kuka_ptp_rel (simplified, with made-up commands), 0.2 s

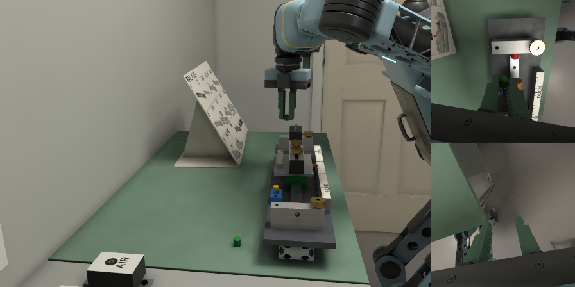R joints 121 79 -72 123 -76 108 55, 370 -380 1067, 0 0 -100, -13 -99 0, 36. L joints 142 34 -108 114 -71 79 -31, 435 131 1021, 1 0 -100, -97 26 -1, 14. Torso joints 420. Base. Camera 425 1235 1268, 17 -94 -28, -98 -17 -3

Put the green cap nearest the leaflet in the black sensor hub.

R: PTP_REL {A1 0.34, A2 -0.05, A3 0.25, A4 -0.10, A5 0.24, A6 0.31, A7 0.04}
L: PTP_REL {A1 3.67, A2 7.32, A3 -1.02, A4 4.46, A5 1.24, A6 1.89, A7 -2.86}
L: GRIP(0.1)
SET_torso({t1 -1.9})
